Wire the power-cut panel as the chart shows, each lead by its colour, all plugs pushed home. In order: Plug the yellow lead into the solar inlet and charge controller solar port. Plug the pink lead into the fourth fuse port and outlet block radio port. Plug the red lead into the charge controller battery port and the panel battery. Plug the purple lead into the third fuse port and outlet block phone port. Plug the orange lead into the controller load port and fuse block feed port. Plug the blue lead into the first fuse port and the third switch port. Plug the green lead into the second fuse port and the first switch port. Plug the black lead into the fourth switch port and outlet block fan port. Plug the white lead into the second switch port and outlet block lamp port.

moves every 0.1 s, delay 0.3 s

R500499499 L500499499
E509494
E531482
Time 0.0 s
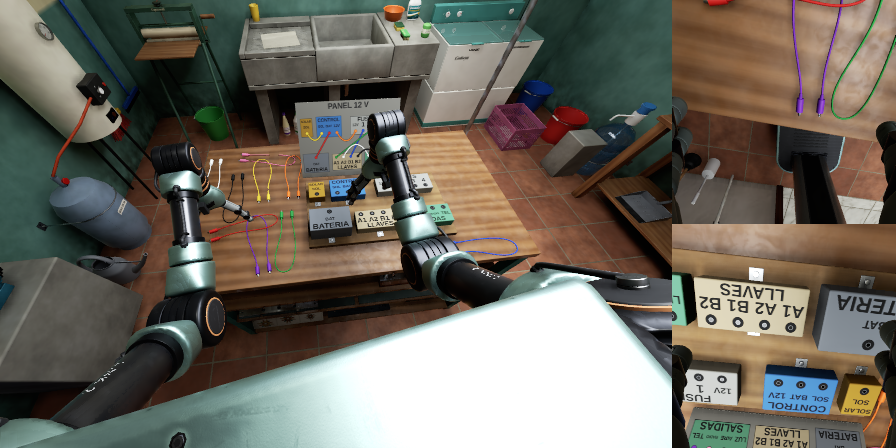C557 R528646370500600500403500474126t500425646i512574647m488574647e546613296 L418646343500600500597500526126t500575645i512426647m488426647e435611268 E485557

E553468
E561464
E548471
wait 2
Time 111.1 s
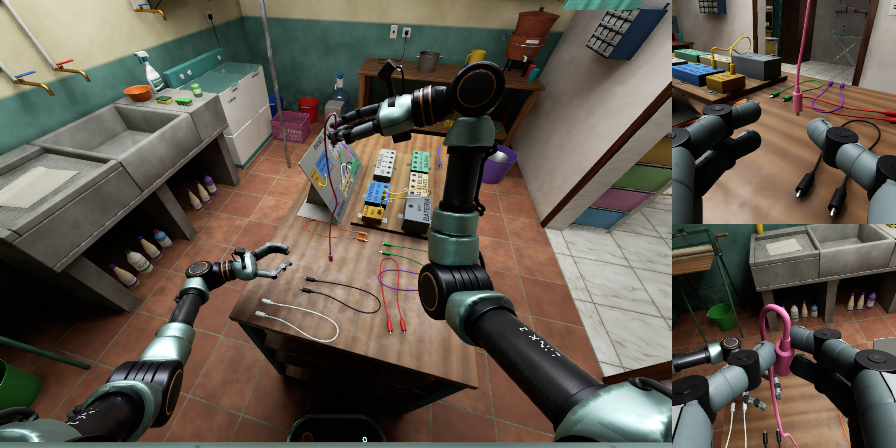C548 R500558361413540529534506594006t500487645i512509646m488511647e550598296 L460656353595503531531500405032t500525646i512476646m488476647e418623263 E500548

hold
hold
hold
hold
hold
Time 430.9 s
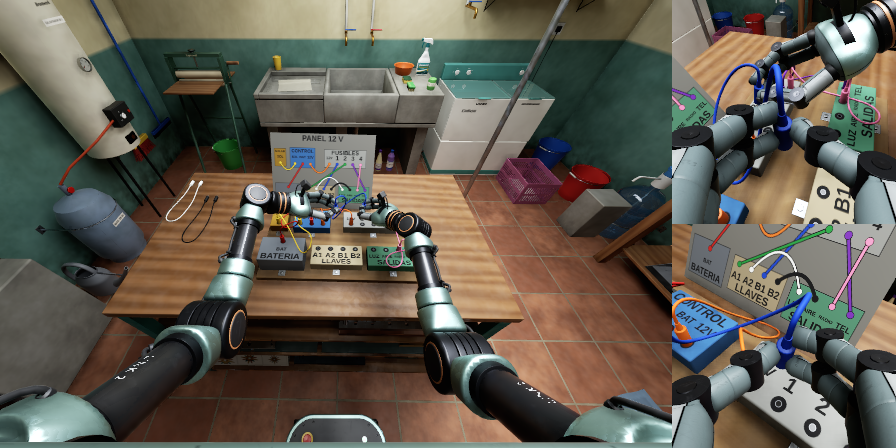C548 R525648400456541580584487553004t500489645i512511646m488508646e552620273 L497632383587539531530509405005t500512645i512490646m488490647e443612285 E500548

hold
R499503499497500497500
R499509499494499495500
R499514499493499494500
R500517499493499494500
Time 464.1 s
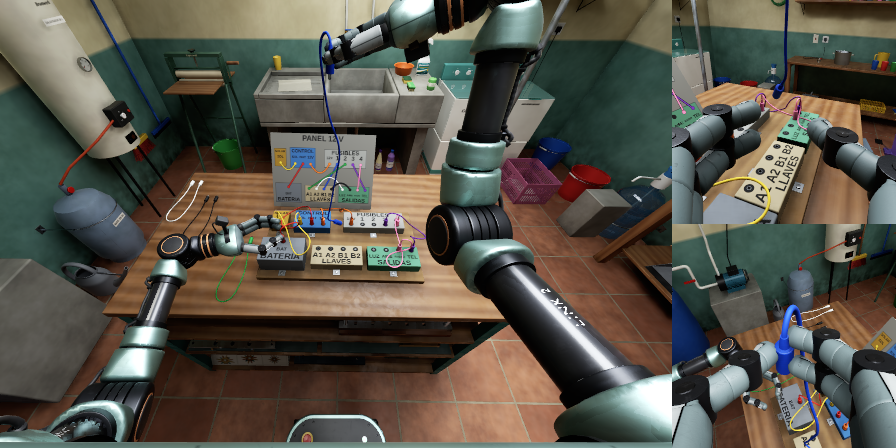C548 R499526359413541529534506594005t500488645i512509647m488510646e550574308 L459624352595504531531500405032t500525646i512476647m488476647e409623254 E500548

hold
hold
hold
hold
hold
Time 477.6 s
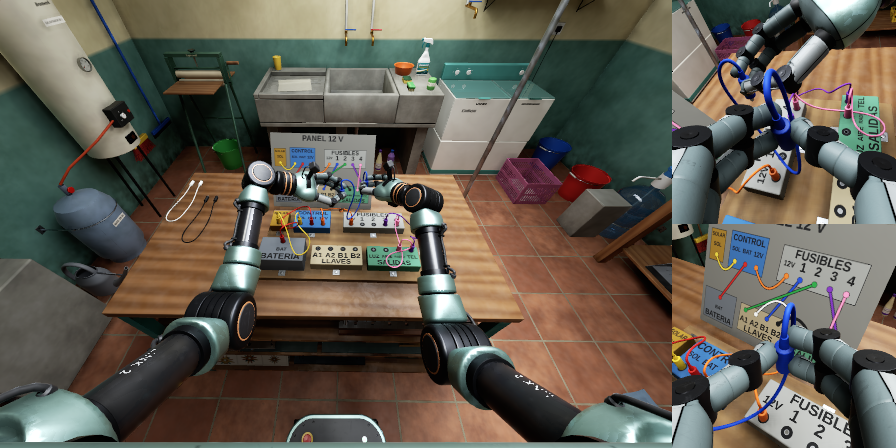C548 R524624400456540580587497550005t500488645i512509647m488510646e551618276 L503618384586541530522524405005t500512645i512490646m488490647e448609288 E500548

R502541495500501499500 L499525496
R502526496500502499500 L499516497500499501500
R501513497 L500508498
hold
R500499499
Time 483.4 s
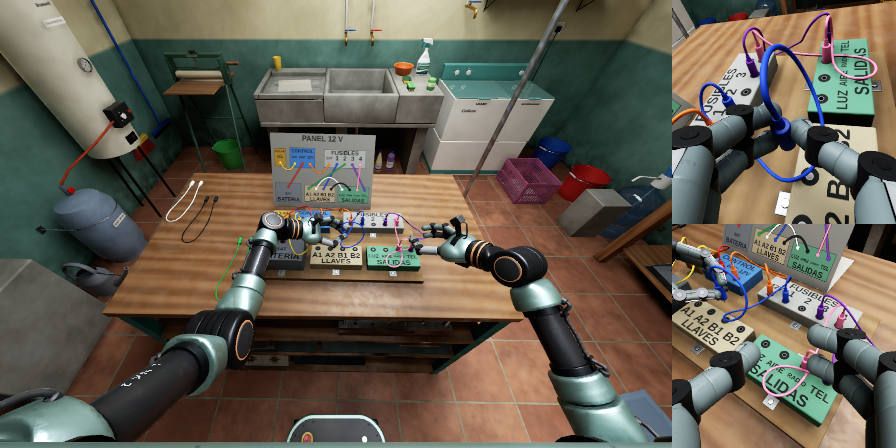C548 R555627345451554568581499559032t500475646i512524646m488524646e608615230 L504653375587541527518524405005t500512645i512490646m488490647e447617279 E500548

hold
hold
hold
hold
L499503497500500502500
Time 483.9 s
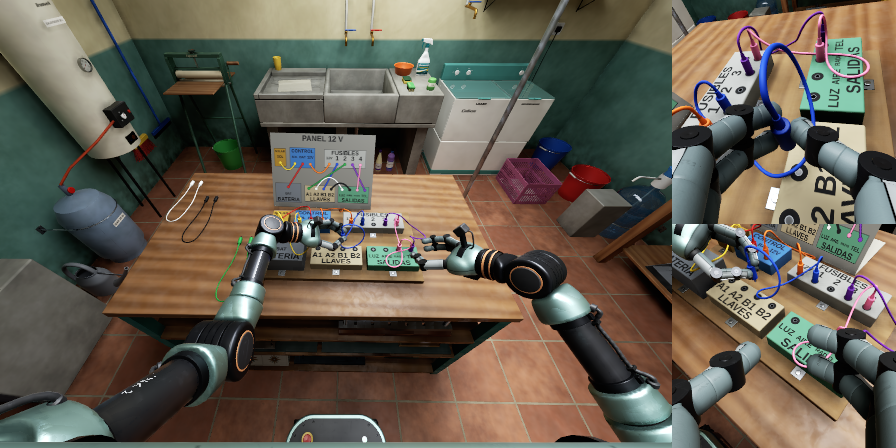C548 R553626338448558563577500564032t500475646i512524646m488524646e611612229 L504653373587541527518524405005t500512645i512490646m488490647e447617278 E500548

L498509496500500504500
L497515496500500505500
L497518495500500506500
L498516496
L499510497500500502500
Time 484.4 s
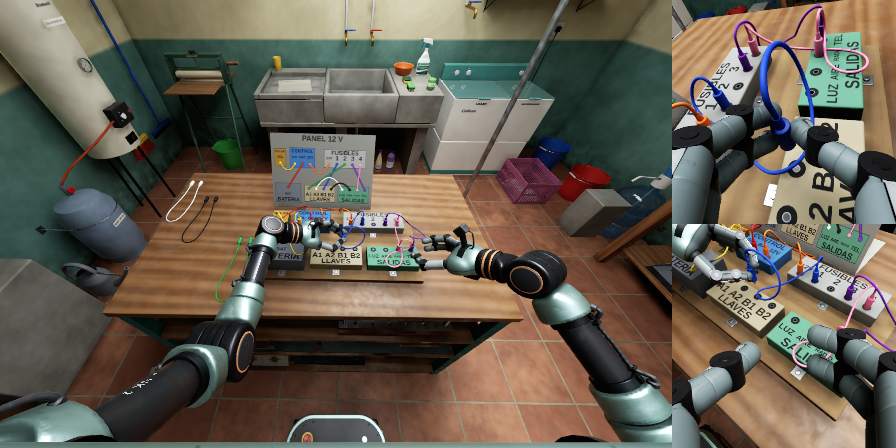C548 R553626338448558563577500564032t500475646i512524646m488524646e611612229 L503656372585545527517525405005t500512645i512490646m488490647e447618277 E500548

L499504499
L499501499
hold
hold
hold
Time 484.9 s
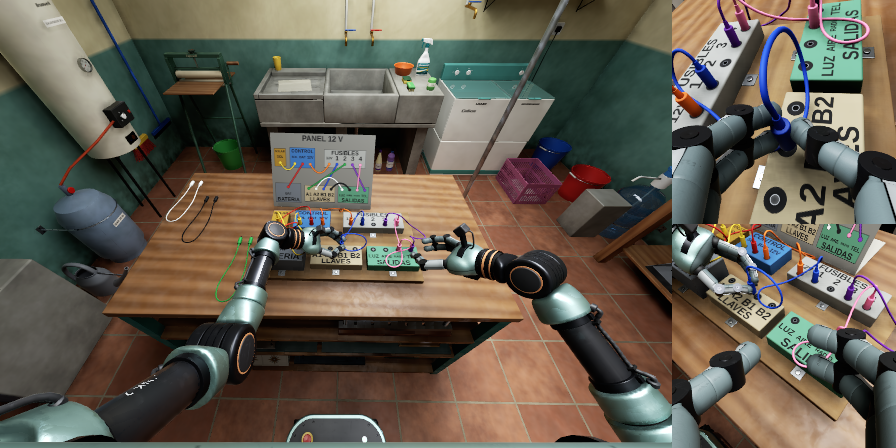C548 R553626338448558563577500564032t500475646i512524646m488524646e611612229 L503662371583549527516526405005t500512645i512490646m488490647e448618277 E500548

hold
L498499499
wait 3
L499500499
L500502500500501500500
L500504500
L499505499
L499503499499500500500
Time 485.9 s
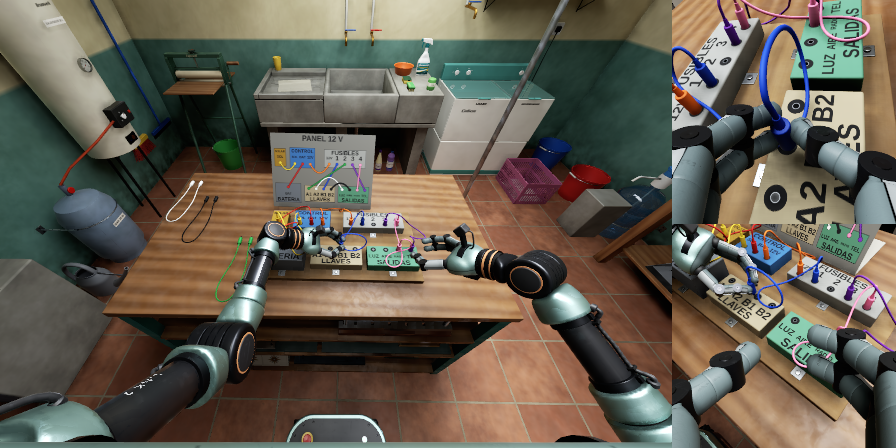C548 R553626338448558563577500564032t500475646i512524646m488524646e611612229 L502663371583549527516526405005t500512645i512490646m488490647e447617278 E500548

L499499498500500500500
hold
L499499499
hold
hold
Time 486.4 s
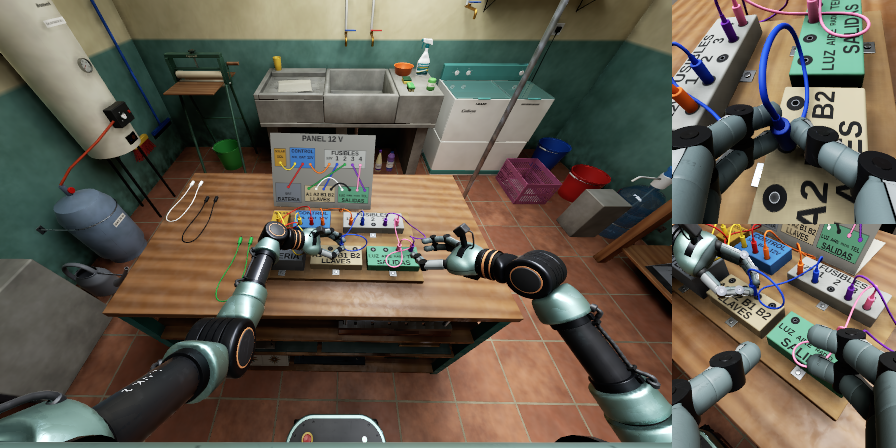C548 R553626338448558563577500564032t500475646i512524646m488524646e611612229 L502664372583549526515526405005t500512645i512490646m488489647e447617279 E500548

hold
L499498499499499500500
hold
L503498502
L506498505
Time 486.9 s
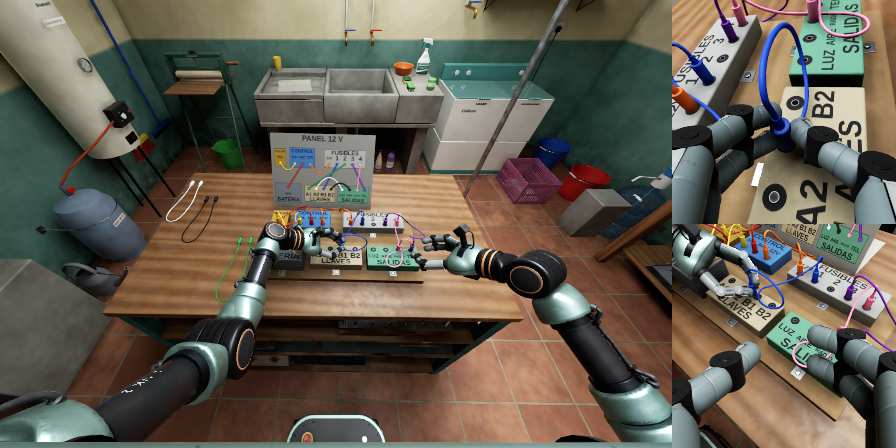C548 R553626338448558563577500564032t500475646i512524646m488524646e611612229 L502664372583549526516525404005t500512645i512490646m488489647e447617279 E500548

L507498507
L508499508
L508498509
L507498508
L504498504
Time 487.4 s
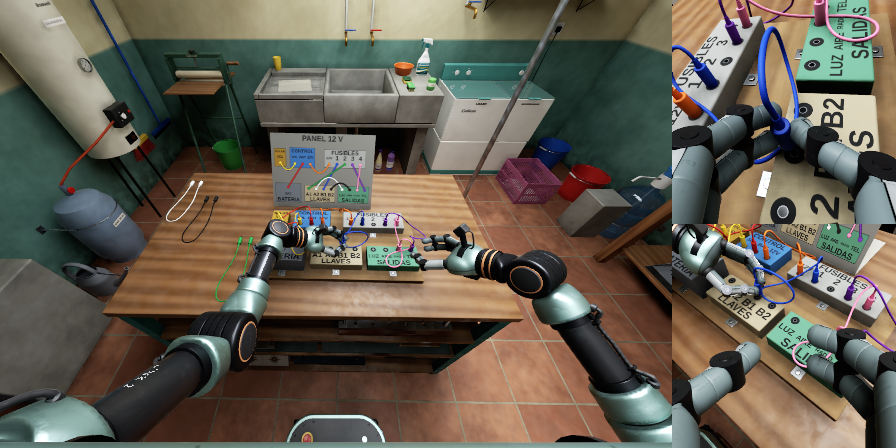C548 R553626338448558563577500564032t500475646i512524646m488524646e611612229 L505663374583549527516525404005t500512645i512490646m488489647e448615281 E500548

L501498500
L499492499
L498485498
L495480494
L491478490
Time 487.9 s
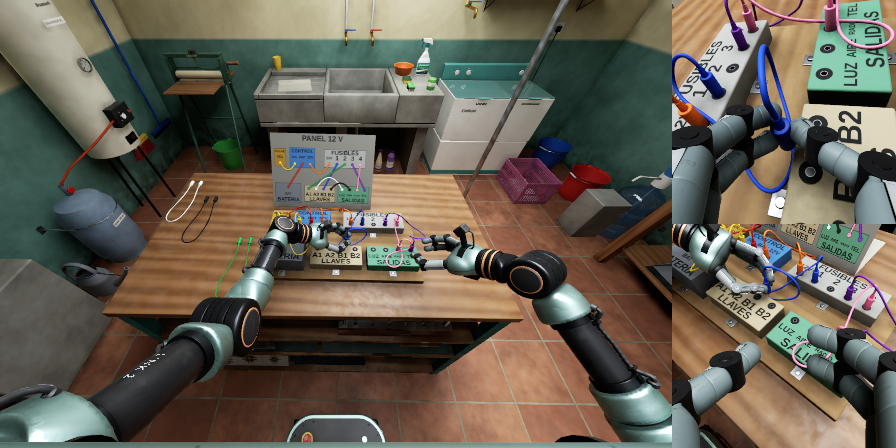C548 R553626338448558563577500564032t500475646i512524646m488524646e611611229 L508663377583549526516525404005t500512645i512490646m488489647e450610286 E500548

L489480487
L489485488
L493491492
hold
hold
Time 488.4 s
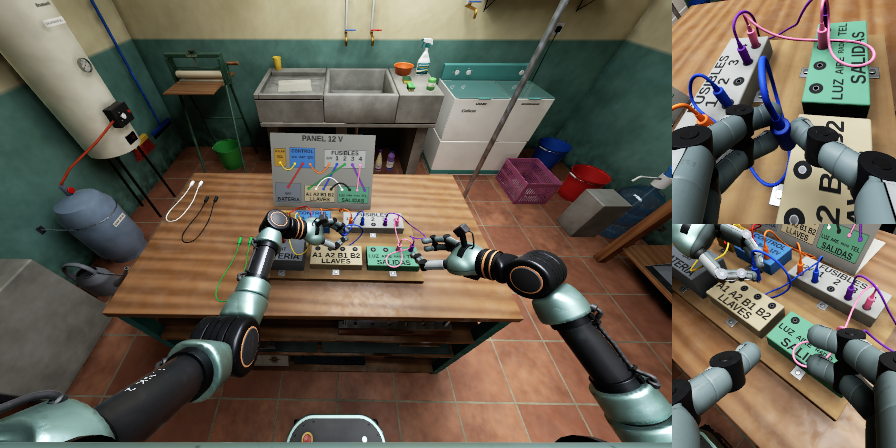C548 R553626338448558563577500564032t500475646i512524646m488524646e611611229 L504653374583550527516525404005t500512645i512490646m488489647e449616280 E500548

hold
hold
hold
L499504498
L499511498
L499516499501501501500
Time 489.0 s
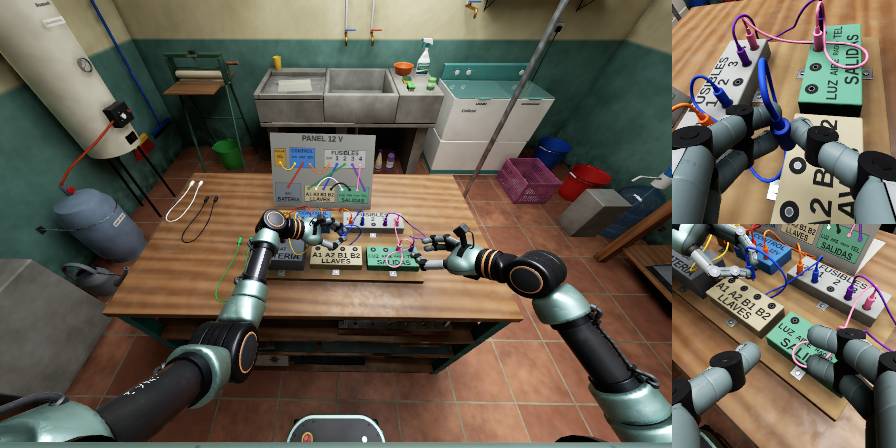C548 R553626338448558563577500564032t500475646i512524646m488524646e611612229 L503652373583549527516525404005t500512645i512490646m488489647e449617277 E500548

L499519499
L499516499
L499511499
L499504499
hold
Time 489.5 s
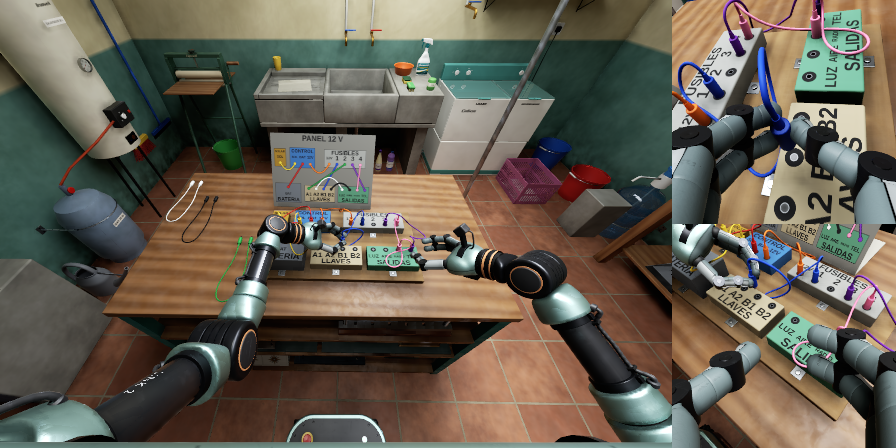C548 R553626338448558563577500564032t500475646i512524646m488524646e611612229 L503660372583550526515525404005t500512645i512490646m488489647e448617279 E500548

hold
L500500498
L500502499
L500504499
L499505499
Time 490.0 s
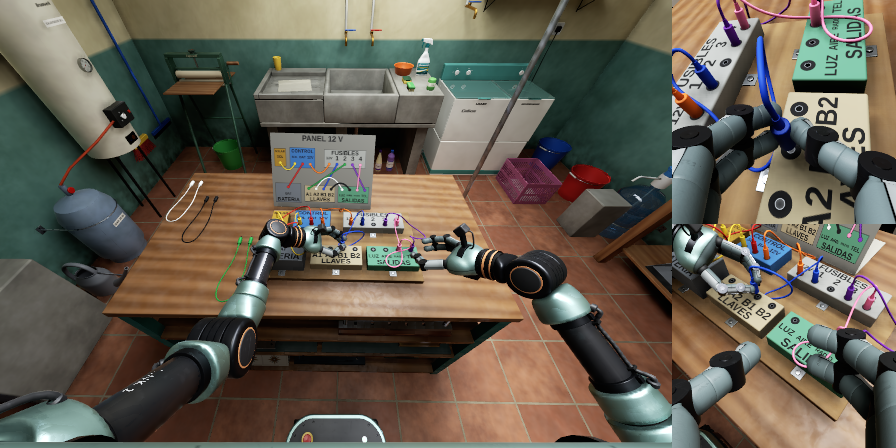C548 R553626338448558563577500564032t500475646i512524646m488524646e611612229 L503662372583550526515526405005t500512645i512490646m488489647e448616279 E500548

L499505498
L499505498
L499507498
L499508497
L499510497
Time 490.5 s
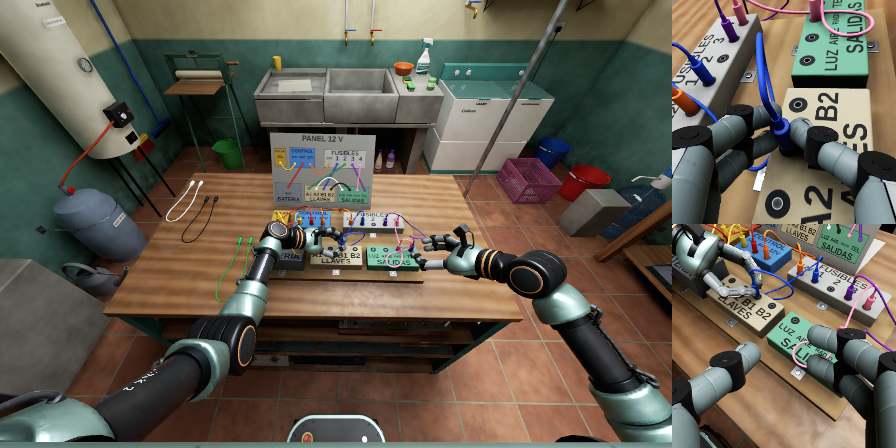C548 R554626338448558563577500564032t500475646i512524646m488524646e611612229 L504664373583550526515526405005t500512645i512490646m488489647e448616280 E500548

L499511497
L498513497
L498512497
L498510497
hold
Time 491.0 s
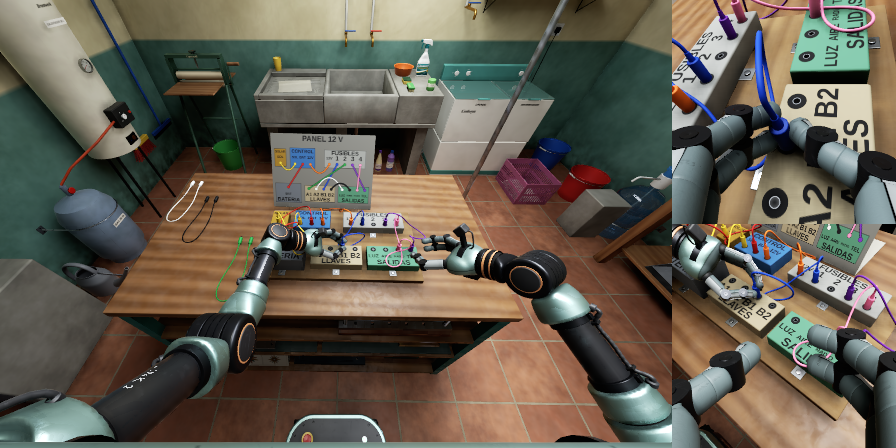C548 R554626339448558563577500564032t500475646i512524646m488524646e611612230 L504666373583549527515527405005t500511644i512490646m488489647e448615281 E500548

hold
R499500501
R500503503499499500500 L499505497499500501500t500486493i500511495m500514494
R500507505499497501500 L499500498500500500500t500496497i500502498m500504497
R500510507499494502500 L500500498t500507500i500493500m500494499
R499512507498493503500 Lt500510501i500491501m500492500
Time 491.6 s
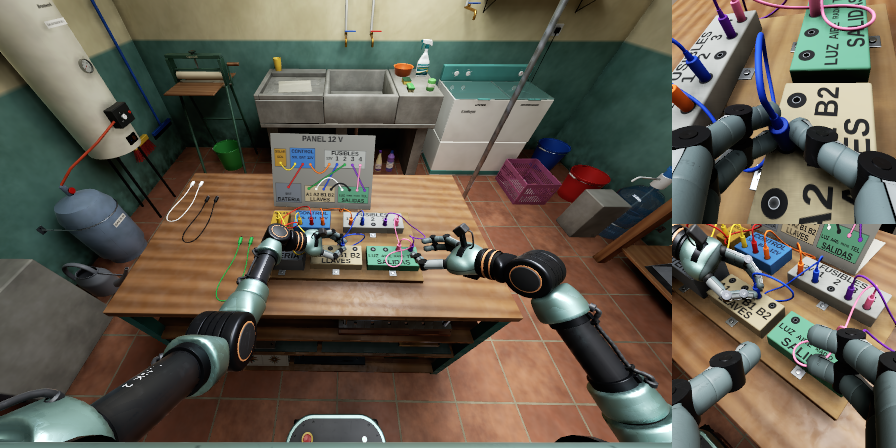C548 R554626339448558563577500564032t500475646i512524646m488524646e610613231 L504666374583549527515527405005t500511644i512490646m488489647e448615282 E500548

R498512507498492503500 L499499498t500511502i500490501m500491500
R496510507500491504500 L497497498t500507502i500492501
R494508506501491505500 L486488497t500502500i500497500m500497500
R493506505501492506500 L474478494
R492504505502493506500 L468462491t500499500i500502500m500501500
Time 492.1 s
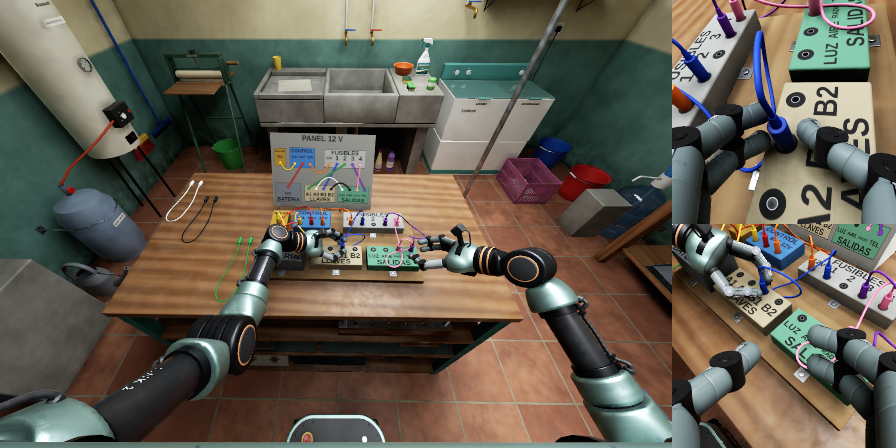C548 R553632342439557555570506571032t500475646i512524646m488524646e606616233 L504667372583549527515527405020t500519645i512482646m488482646e448616280 E500548

R492503504502493506500 L471450490502501500500
R492501504503493506500 L477449493507505506500i500501500
R493500505503493506500 L483458498512510513500t500505500i500495500m500495500
R493500505504494506500 L486475502517514519500t500513500i500487500m500487500
R492499505504494507500 L484489505520516523500t500517500i500483500m500482500
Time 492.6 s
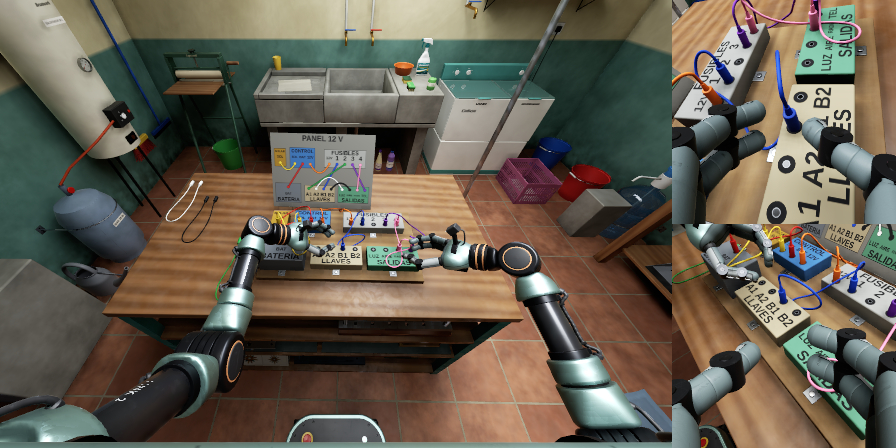C548 R550635345425547546556511582032t500475646i512524646m488524646e599620240 L491649369582550527514529405024t500521646i512480647m488480646e441621273 E500548

R491497504505494507500 L480496505520518526500i500486500m500486500
R491496503505494506500 L478498505519519526500
R492496503505495506500 L477498505518520526500
R492496503505496507500 L475497505516521527500
R492495503505496507500 L473496505514521527500
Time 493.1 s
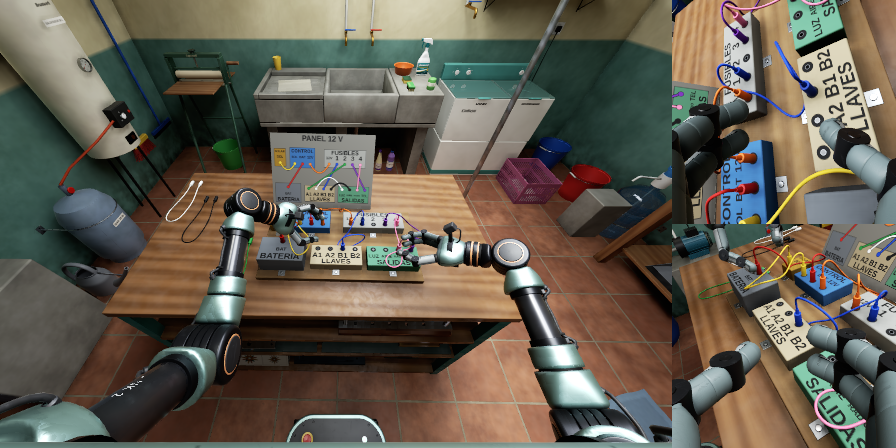C548 R545635348415534540545510589032t500475646i512524646m488524646e594622246 L481641371566571526472556422056t500537646i512464647m488464646e442618278 E500548

R492494504506496507500 L471495505513522528500
R492493504506496507500 L469492505511523528500
R493493503506497507500 L467490504508524529500
R493493503506497507500 L467487503506524529500
R493493503506497507500 L468486501504523528500
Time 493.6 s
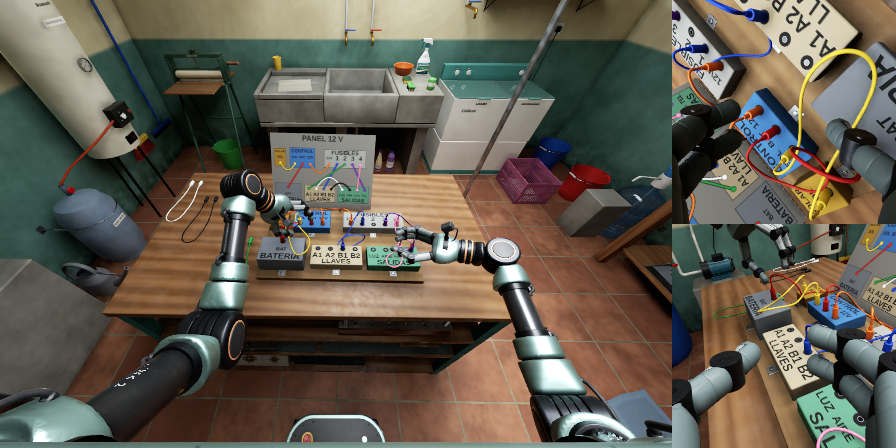C548 R541632350409521535538507592032t500475646i512524646m488524646e590623250 L468640374540587528425549455059t500539646i512462647m488462646e443615282 E500548

R494494502505498506500 L473487500502519522500
R496495501504499504500 L481491499500513516500
R498497500 L490495499500507509500
hold
hold
